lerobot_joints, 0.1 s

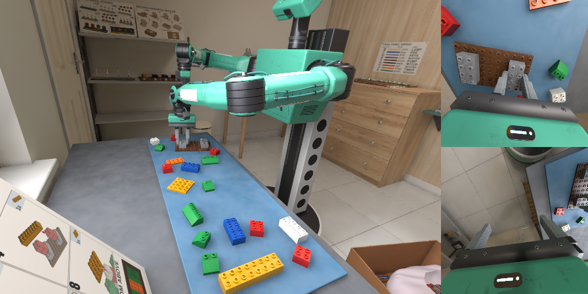R joints 100 67 -90 123 -82 96 -113, 464 -320 191, 0 -1 -100, 18 98 -1, 110. L joints 86 10 -98 90 86 -81 -24, 548 -62 34, 0 0 -100, 96 -26 0, 30. Torso joints 514. Base. Camera 776 788 401, -40 -82 -40, -91 42 6
{"right_j1.pos": 100.1, "right_j2.pos": 67.3, "right_j3.pos": -90.3, "right_j4.pos": 123.3, "right_j5.pos": -82.4, "right_j6.pos": 96.1, "right_j7.pos": -113.0, "right_grip.pos": 100, "left_j1.pos": 86.0, "left_j2.pos": 9.5, "left_j3.pos": -98.2, "left_j4.pos": 89.7, "left_j5.pos": 86.0, "left_j6.pos": -81.1, "left_j7.pos": -24.4, "left_grip.pos": 28, "t1.pos": 513.8, "forward.pos": 0.0, "left.pos": 0.0, "turn_left.pos": 0.0}

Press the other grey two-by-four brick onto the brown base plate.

{"right_j1.pos": 100.2, "right_j2.pos": 67.3, "right_j3.pos": -90.3, "right_j4.pos": 123.5, "right_j5.pos": -82.4, "right_j6.pos": 96.1, "right_j7.pos": -113.0, "right_grip.pos": 100, "left_j1.pos": 86.0, "left_j2.pos": 9.4, "left_j3.pos": -98.2, "left_j4.pos": 89.6, "left_j5.pos": 86.0, "left_j6.pos": -81.1, "left_j7.pos": -24.4, "left_grip.pos": 38, "t1.pos": 514.2, "forward.pos": 0.1, "left.pos": 0.1, "turn_left.pos": 0.0}
